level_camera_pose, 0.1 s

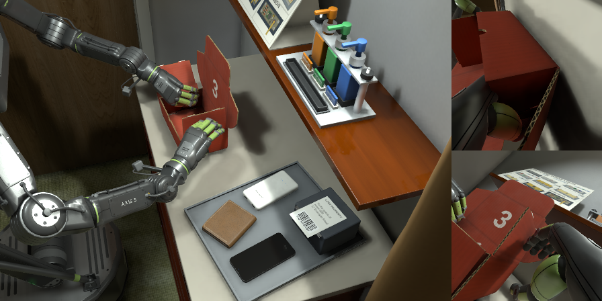R -37 883 883, 50 55 67, 22 -83 52, 56, tips 15 11 124, 21 82 125, 4 82 125, -13 82 121, -28 85 109. L -95 948 1115, 76 58 29, -36 0 93, 0, tips 16 -36 125, 21 -49 125, 4 -50 124, -12 -48 121, -28 -49 109. Base. Camera 1781, 1 72 69, 100 -1 0
R491721471550555567522417552056t500500500i500500500m500500500r500500500l500500500 L476737529576558529464500593000t500500500i500500500m500500500r500500500l500500500 B500500500

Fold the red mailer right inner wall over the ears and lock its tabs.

R491721475540557572512419558055r500499500l500499500 L476739529575559530463500593000t506484495i500508497m501502500r500502499
